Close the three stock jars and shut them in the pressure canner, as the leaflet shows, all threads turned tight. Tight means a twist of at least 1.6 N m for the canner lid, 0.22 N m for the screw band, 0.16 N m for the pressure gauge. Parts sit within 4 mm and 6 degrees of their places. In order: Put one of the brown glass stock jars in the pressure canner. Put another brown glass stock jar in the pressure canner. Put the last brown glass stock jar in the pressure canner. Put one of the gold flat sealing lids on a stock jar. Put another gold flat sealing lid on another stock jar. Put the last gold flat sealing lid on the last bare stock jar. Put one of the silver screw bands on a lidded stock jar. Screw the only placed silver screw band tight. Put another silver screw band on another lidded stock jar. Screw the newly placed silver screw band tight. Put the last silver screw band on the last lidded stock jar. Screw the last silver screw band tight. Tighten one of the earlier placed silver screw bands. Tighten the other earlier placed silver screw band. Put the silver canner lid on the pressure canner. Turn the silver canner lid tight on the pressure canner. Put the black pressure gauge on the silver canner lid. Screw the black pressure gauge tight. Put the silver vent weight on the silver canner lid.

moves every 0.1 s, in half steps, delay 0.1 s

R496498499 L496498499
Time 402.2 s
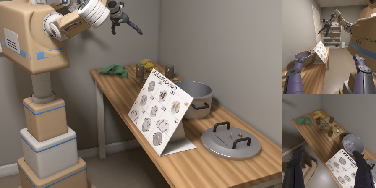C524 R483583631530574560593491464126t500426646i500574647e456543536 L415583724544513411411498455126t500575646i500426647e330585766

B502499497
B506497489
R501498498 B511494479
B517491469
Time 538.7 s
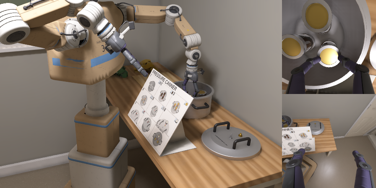C524 R500583493567574505518491402126t500426646i500574647e406542467 L570669631500600500538500407045t500532646i500470644e545567667

L500526504496544498500t500494499i500509501
L497524505498518499500t500493499i500510500
Lt500495499i500507501
L498524504i500508501
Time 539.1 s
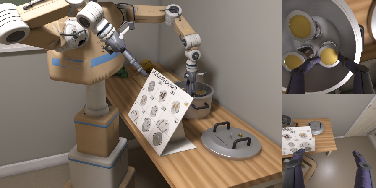C524 R500583493567574505518491402126t500426646i500574647e406542467 L570669631501600500511500401045t500532645i500470644e545567667

L498524504497506501500i500507502
L498524504497524501500t500495500
L498526504498546499500i500508502e500520500
L498528504498566499500t500494499i500509501e498524504
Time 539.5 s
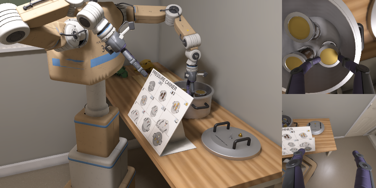C524 R500583493567574505518491402126t500426646i500574647e406542467 L570669631500600500500500400045t500532645i500470643e545567667

L498528504497580501500t500495500i500508502e499522502
L498530504497574501500t500494499i500509501
L498530504497558501500
L498530504497536501500t500492499i500511501
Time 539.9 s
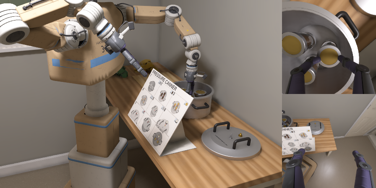C524 R500583493567574505518491402126t500426646i500574647e406542468 L570669631501600500451500413045t500532645i500470643e545566667

Lt500491499i500512500
L499528502499506502500t500490499i500513500
Lt500489498i500515499
Lt500488498i500515499
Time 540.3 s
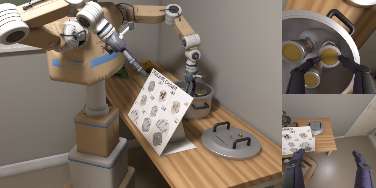C524 R500583493567574505518491402126t500426646i500574647e406542467 L570670631501600500443500418044t500533645i500472643e545566667

L498526504i500516499
L496508503t500491499i500511501
L496490503t500496501i500502503
L497472501t500501501i500495503
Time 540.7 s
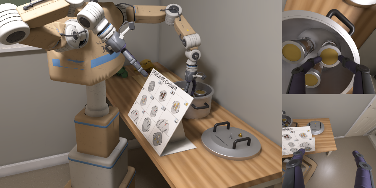C524 R501583493567574505518491402126t500426646i500574647e406542468 L570669631500600500442500418034t500529645i500478644e545565668

L498458504t500505501i500489502
L494470504
L495488502t500502500
hold
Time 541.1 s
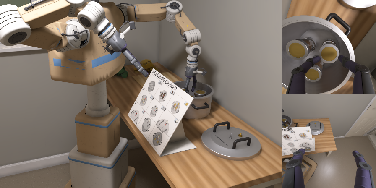C524 R500583493567574505518491402126t500426646i500574647e405543467 L570663631500600499442499419049t500534646i500468646e545561669

hold
hold
hold
L498504504500470500500t500497500i500504500
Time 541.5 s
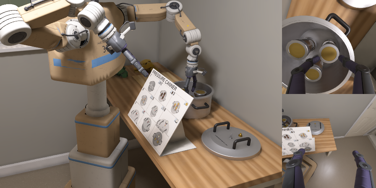C524 R500583493567574505518491402126t500426646i500574647e405543467 L570663631500600499442499419049t500534646i500468646e545561669

L498510504500438500500t500488497i500517496
L498512504500414500500t500495499i500506499
L498512504498400499500t500486497i500520495
L498512504498408499500t500504501i500494502
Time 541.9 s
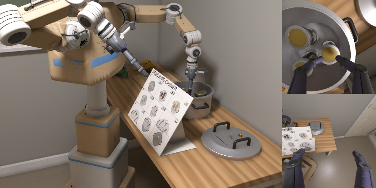C524 R500583493567574505518491402126t500426646i500574647e405543467 L570666632500600499497499400030t500525644i500479644e545567671

L498512504500424500500
L498512504500456500500t500508502
L497510501t500503501
L497506501
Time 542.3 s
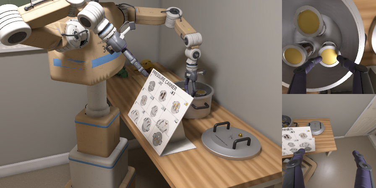C524 R500583493567574505518491402126t500426646i500574647e405543467 L570669632501600499533499406040t500529646i500473646e545570671

Li500498501
Li500498501
hold
L496504503t500502500i500495501
L496510503i500495502
L496516503t500503501i500494502
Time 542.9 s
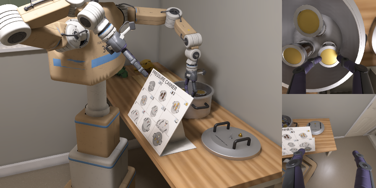C524 R500583493567574505518491402126t500426646i500574647e405543467 L570669632501600499533499406040t500529645i500472645e545571671

L496522503500504500500
L498528504500508500500t500504501i500493503
L497532505499512502500
L497534505499518502500t500506502
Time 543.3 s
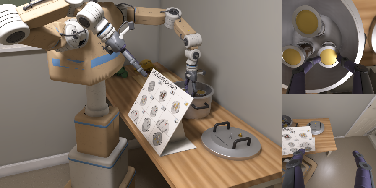C524 R500583493567574506518491402126t500426646i500574647e406542467 L570669631501600499529499404041t500528645i500471645e545571670

L496534505500528500500t500506502i500493504
L495536506500536500500t500506502
L495536506501540503500t500507503i500492505
L495536506501540503500i500491505
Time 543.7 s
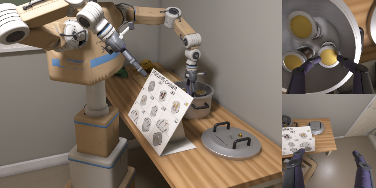C524 R500583493567574505518491402126t500426646i500574647e406542468 L570669631501600499508499400041t500529645i500472644e545570670

L495536506501538503500t500507503
L497536507502532501500t500508502i500490505
L495536506502520501500t500508502i500489505
Li500488505
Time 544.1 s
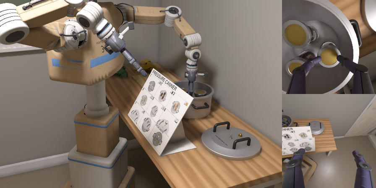C524 R500583493567574505518491402126t500426646i500574647e406542468 L571669631501600499489499401041t500530645i500472645e545569669

Lt500508503
Lt500509503i500486506
L495534506
L495522506i500485505
L495506506499506502500t500510502i500484505
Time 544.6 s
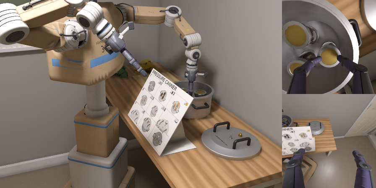C524 R500583493567574505518491402126t500426646i500574647e406542468 L570669631501600499488500401041t500531647i500473647e545568669

L498486508i500483504
L505468513500500500500t500502500i500485503
L520468527498480499500t500494499i500500499
L536480546498460499500t500493498i500509497
